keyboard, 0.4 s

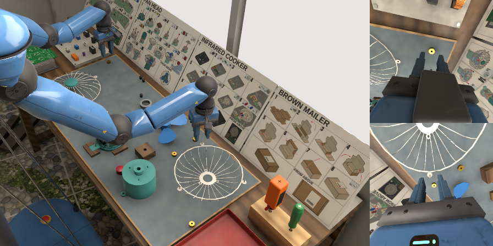R 94 1023 993, 0 100 0, -96 0 -30, 31. L -333 1060 1558, 0 100 0, 78 0 62, 32. Base. Camera 1131, 2 70 72, 100 -3 0

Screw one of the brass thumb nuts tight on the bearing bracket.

L> f27
